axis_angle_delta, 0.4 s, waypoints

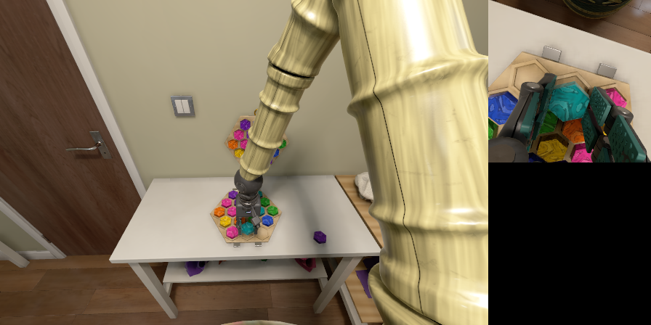R 539 -127 59, 0 0 -100, 19 98 0, 43. Base. Head -13 36. Camera 135 -20 660, 79 -18 -59, -23 -97 0

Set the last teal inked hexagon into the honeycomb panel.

position: 0.0 0.1 -2.0; rotation: -0.08 0.02 -1.00 0.4; gripper: 3.6
base: 0.0 0.0 0.0
